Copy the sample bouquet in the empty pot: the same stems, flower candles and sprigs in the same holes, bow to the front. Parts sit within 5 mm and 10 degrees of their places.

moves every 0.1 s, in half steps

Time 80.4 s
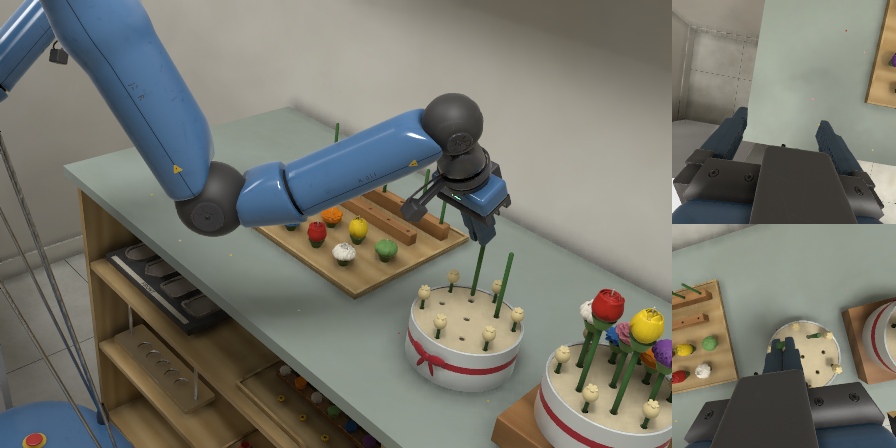C531 R566637474539587532563500422005e470618455 L408638593527591531568504427094e347628525

R500512500
R500512500
R500516500
R500522500
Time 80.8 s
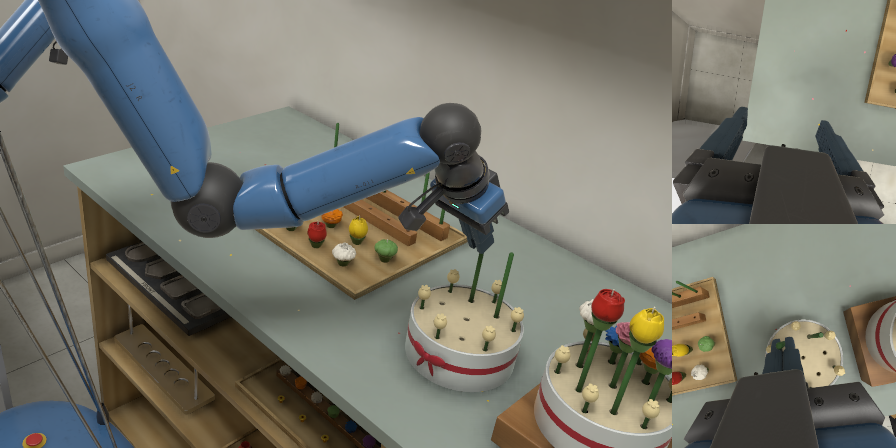C531 R566641474539587531563500422006e469619455 L407639593527591531568504427094e347628525

R500528500
R500534500
R500538500
R498534499
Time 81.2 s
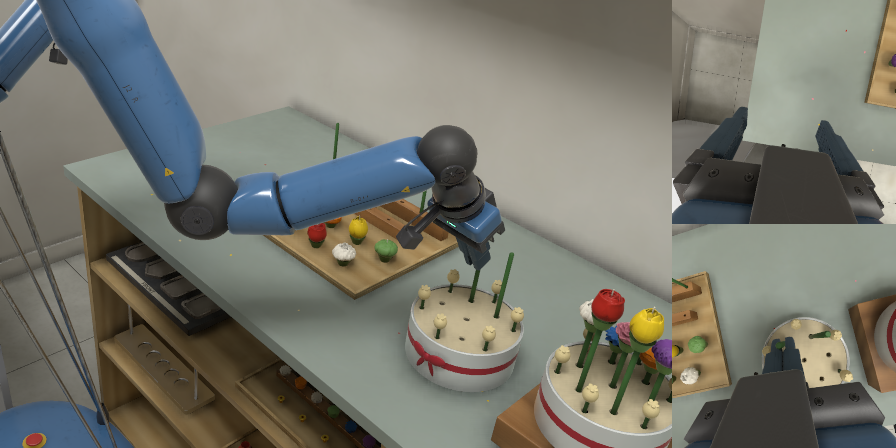C531 R566649474539587532563500422006e467620455 L408639593527591531568504427094e347628525

R498524499
R501512498
hold
R500502500
hold
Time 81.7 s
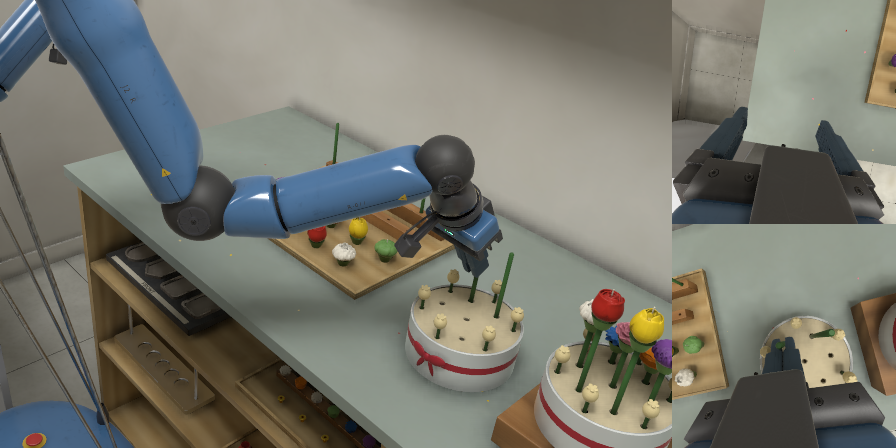C531 R566651474539586532563500422006e466620455 L407638593527591531568504427094e347628525

R500502500499500502510
hold
hold
hold
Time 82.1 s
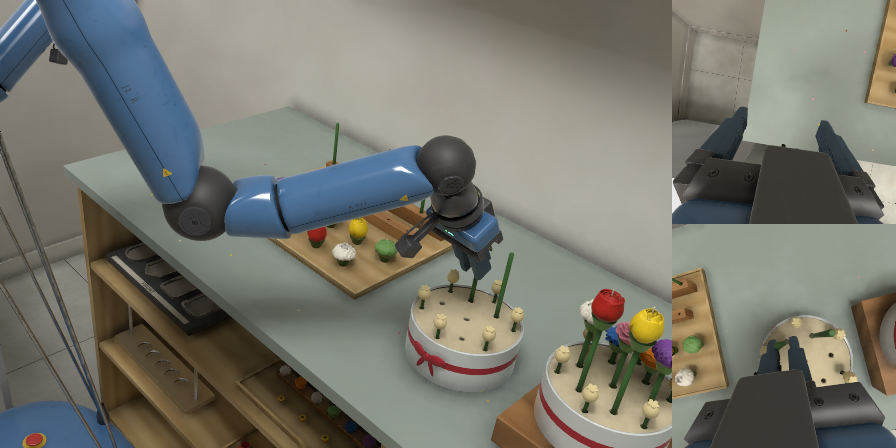C531 R566651474538587532563501422016e466620455 L408639593527591531568504427094e347628525

hold
hold
hold
R500474500
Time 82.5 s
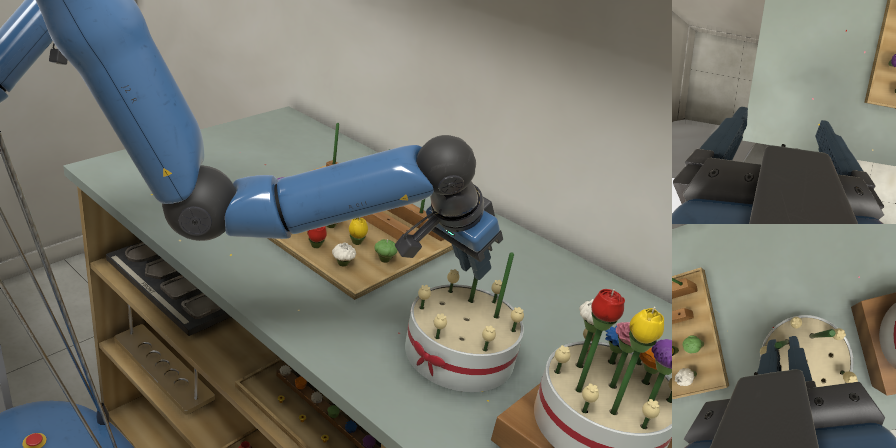C531 R566651474538587532563501422016e466620455 L407639593527591531568504427094e347628525

R500448500
R500426500
R499420504
R494436528500500500500
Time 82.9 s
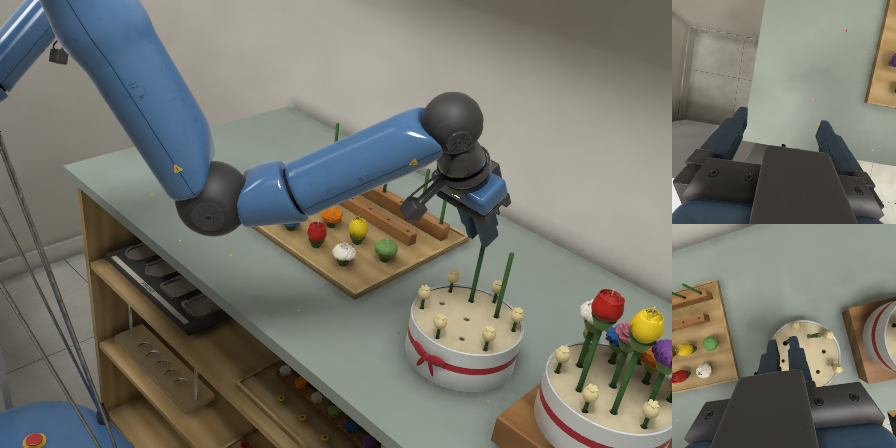C531 R566635475539587531563500422016e470618455 L408638593527591531568504427094e347628525

R491462556500502500506
R486488581
R484506595500502500500
R482518603500504500500
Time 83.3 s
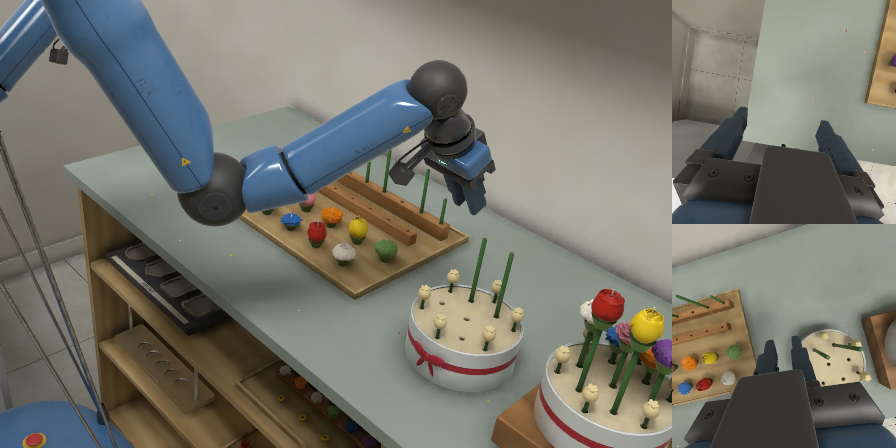C531 R563633493539587530561500421022e470618461 L408639593527591531568504427094e347628525

R483524601
R483528599500502500500
R483530599501504498500
R481530599
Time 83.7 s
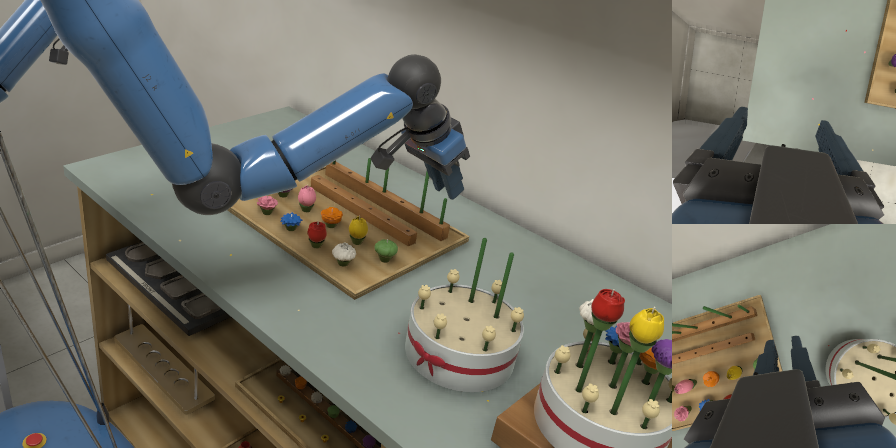C531 R559640515541587529559500419022e467619469 L408638593527591531568504427094e347628525

R481530599502502501500
R483530599502502501500
R483530599500504500500
R482528597
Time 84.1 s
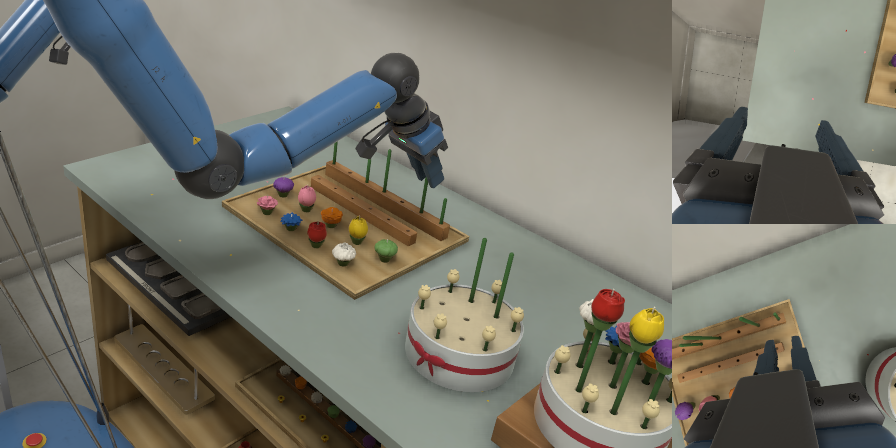C531 R555647537541587528557500418022e466617478 L407638593527591531568504427094e347628525

R483526591500502500500
R487522571
R491514549502502499500
R493506525
